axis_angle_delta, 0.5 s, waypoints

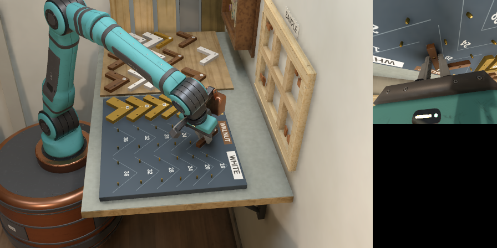R 557 -568 34, 29 24 -92, -63 78 0, 19. Camera 254 -1600 946, 18 76 -62, 97 -23 0

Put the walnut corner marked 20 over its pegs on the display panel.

position: 0.0 0.9 3.5; rotation: -0.40 0.91 -0.04 0.3; gripper: 3.0
